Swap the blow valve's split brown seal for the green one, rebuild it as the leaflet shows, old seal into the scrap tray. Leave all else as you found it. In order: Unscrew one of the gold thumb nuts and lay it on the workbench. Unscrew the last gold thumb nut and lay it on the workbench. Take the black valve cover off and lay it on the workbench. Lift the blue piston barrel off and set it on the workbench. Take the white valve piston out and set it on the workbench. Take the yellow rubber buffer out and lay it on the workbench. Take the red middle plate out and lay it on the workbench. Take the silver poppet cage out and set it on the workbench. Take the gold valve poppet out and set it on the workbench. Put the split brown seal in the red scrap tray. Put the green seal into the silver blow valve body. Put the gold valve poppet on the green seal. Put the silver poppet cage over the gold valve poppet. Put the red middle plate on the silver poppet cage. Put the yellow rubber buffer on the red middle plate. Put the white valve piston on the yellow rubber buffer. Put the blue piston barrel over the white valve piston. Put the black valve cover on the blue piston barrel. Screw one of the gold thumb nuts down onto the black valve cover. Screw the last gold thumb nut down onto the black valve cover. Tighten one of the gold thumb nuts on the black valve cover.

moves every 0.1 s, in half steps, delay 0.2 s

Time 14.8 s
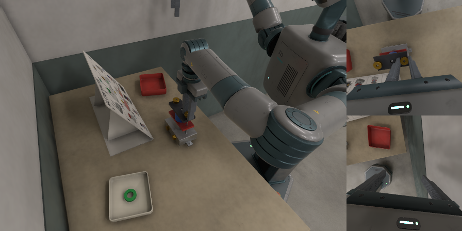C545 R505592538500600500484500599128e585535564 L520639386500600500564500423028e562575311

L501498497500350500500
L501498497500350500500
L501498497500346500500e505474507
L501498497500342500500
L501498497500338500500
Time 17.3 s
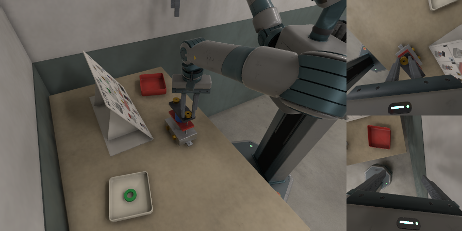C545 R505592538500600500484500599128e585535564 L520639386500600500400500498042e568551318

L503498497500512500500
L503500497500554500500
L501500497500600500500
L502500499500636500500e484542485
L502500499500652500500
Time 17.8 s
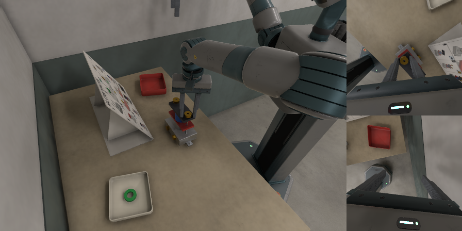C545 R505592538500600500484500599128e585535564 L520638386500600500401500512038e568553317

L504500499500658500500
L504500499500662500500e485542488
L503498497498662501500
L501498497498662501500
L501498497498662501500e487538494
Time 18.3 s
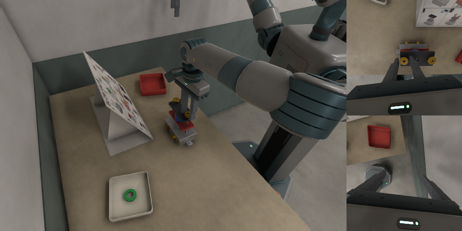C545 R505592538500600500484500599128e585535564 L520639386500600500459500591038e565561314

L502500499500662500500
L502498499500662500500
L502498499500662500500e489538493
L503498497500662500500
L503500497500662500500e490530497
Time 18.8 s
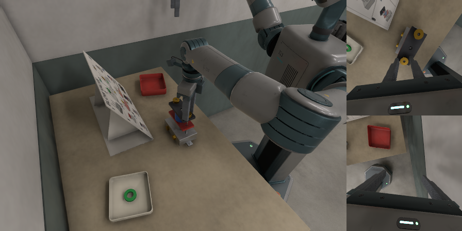C545 R505592538500600500484500599128e585535564 L520639386500600500562500578038e563569312

L503500497498662501500
L502498499500662500500
L502500499500662500500e491530499
L502498499501662502500
L502500499501662502500
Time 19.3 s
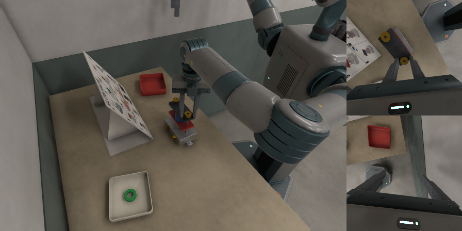C545 R505592538500600500484500599128e585535564 L520639386500600500598500481038e561575312

L504498499501662502500e492528501
L504498499500660500500
L502498499498658501500
L502498499500656500500e492522503
L502500499500650500500
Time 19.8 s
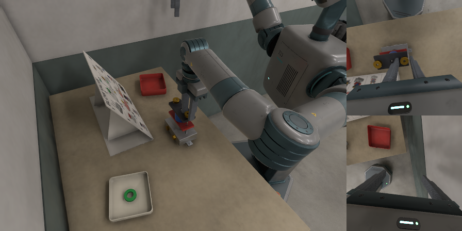C545 R505592538500600500484500599128e585535564 L520639386500600500529500404038e560580311

L501498497500614500500
hold
hold
hold
hold
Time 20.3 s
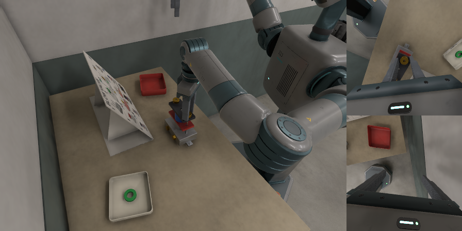C545 R505592538500600500484500599128e585535564 L520639386500600500452500412038e559583311

hold
L504500499500500500484
hold
hold
hold
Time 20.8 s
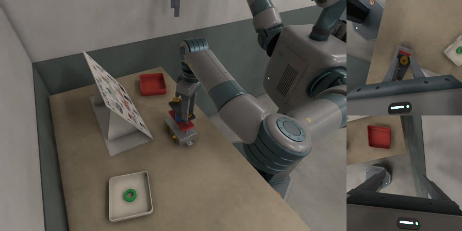C545 R505592538500600500484500599128e585535564 L520639386500600500450500413036e559583311

L504498499500496500500
L504498499500458500492
L504498499500414500500
L504498499501376502500e504480500
L504498499501356502500
L504498499501350502500
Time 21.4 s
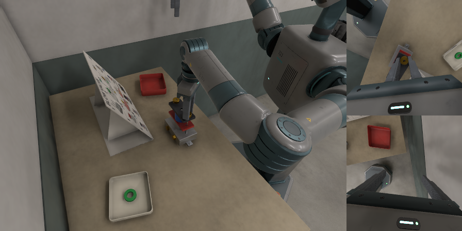C545 R504592538500600500484500599128e585535564 L520639386500600500473500404028e560582311

L504498499500346500500e503478503
L504498499502344499500
L504498500502342499500e506470504
L504498500502340499500
L503498501502338499500
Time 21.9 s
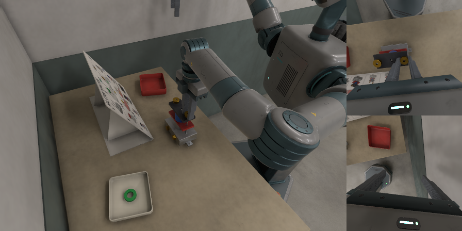C545 R505592538500600500484500599128e585535564 L520639386500600500568500427028e561577311

L503498501500338500500e506472504
L503498501501338502500
L503498501501338502500e507468506
L503498501501338502500
L503498501501338502500e507466508
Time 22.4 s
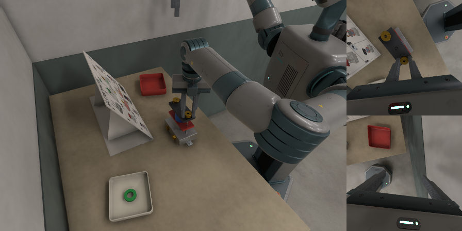C545 R505592537500600500484500599128e585535564 L520638386500600500597500526028e563571312

L501498502501338502500
L500498500501338502500e508466510
L500498500501338502500e509464512
L500498500501336502500
L500498500501336502500e509462514
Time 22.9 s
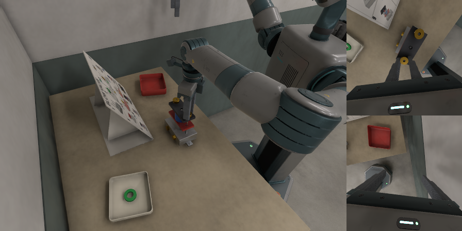C545 R505592538500600500484500599128e585535564 L520638386500600500521500598028e564564313

L500498500500336500500e510458515
L501498497500338500500
L501498497501338502500e511456519
L501498497501338502500
L501500497501368502500
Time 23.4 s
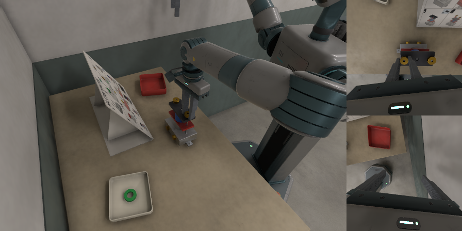C545 R505592538500600500484500599128e585535564 L520638386500600500423500563028e567556316

L501500497501416502500
hold
L501500497500484500500
hold
hold
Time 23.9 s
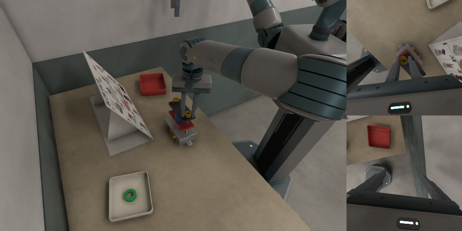C545 R505592538500600500484500599128e585535564 L520638386500600500400500501028e568552318

L503500497500500500514
L503498497500500500510
hold
hold
hold
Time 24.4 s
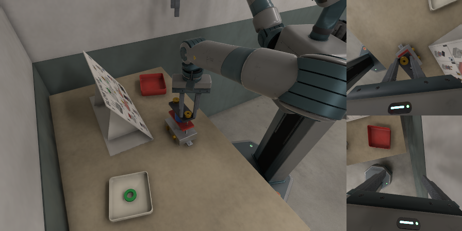C545 R504592538500600500484500599128e585535564 L520639386500600500400500498038e568552318

L502498499501530502500e496506501
L502500499501578502500
L502500499500622500500
L502500499500648500500e484542487
L501500497500656500500
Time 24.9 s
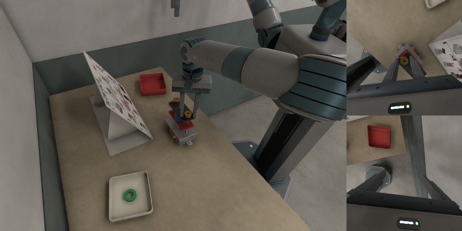C545 R505592538500600500484500599128e585535564 L520638386500600500401500512038e568552317

L501498497500660500500
L503498497498662501500e485544488
L504498499500662500500
L504500499500662500500e487536494
L504500499500662500500
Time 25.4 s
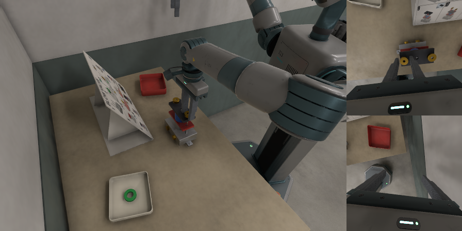C545 R505592538500600500484500599128e585535564 L520638386500600500469500595038e565562314

L501498497500662500500
L501498497498662501500e488536496
L501498497498662501500
L502500499500662500500e490530497
L504500499500662500500
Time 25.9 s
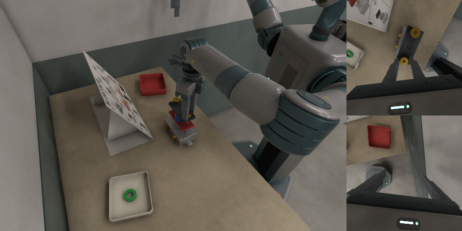C545 R505592538500600500484500599128e585535564 L520638386500600500562500578038e563568312

L502500499500662500500
L504498499500662500500e490532497
L502498499500662500500
L501498497500662500500
L502500499500662500500e493530498
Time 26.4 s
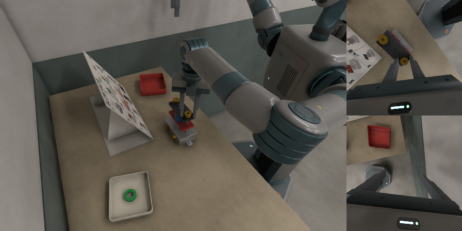C545 R505592538500600500484500599128e585535564 L520638386500600500598500481038e562574312

L502500499501662502500
L502500499501658502500
L503498497500656500500e494524500
L503498497500656500500
L504498499500634500500
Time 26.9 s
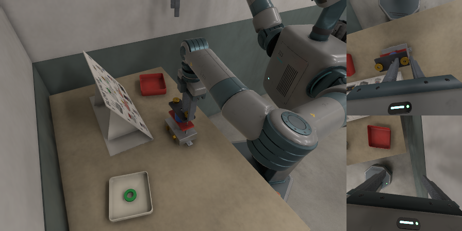C545 R505592538500600500484500599128e585535564 L520638386500600500518500402038e560581311

L502498499500590500500
hold
L501498497500518500500
hold
hold
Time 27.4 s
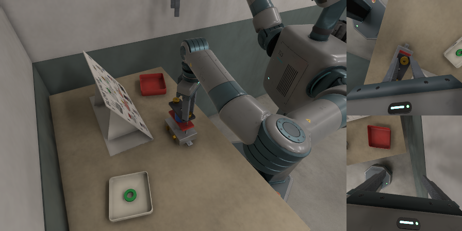C545 R505592538500600500484500599128e585535564 L520638386500600500451500413038e559583311

hold
hold
L502500499500500500484
hold
hold
hold
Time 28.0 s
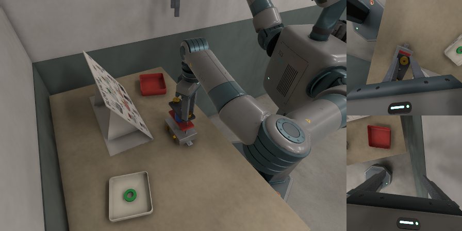C545 R505592538500600500484500599128e585535564 L520638386500600500450500414028e559583311

L504498499501478502500
L504498499501436502492e503486501
L504498499500392500500
L504498499500364500500
L504498499500352500500e503478503
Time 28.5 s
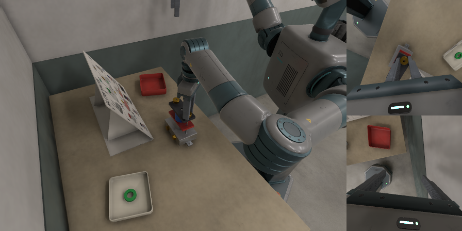C545 R504592538500600500484500599128e585535564 L520638386500600500473500404028e560582311

L504498499500346500500
L504498499500342500500e505472502
L504498499500338500500
L504498500500338500500e506470504
L503498501500338500500
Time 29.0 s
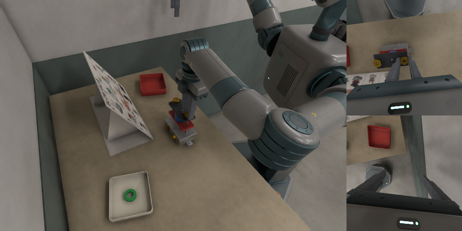C545 R505592538500600500484500599128e585535564 L520638386500600500569500428028e561577311

L503498501500338500500
L503498501500338500500e507470506
L503498501500338500500
L503498501500338500500
L502498499501338502500e507466508
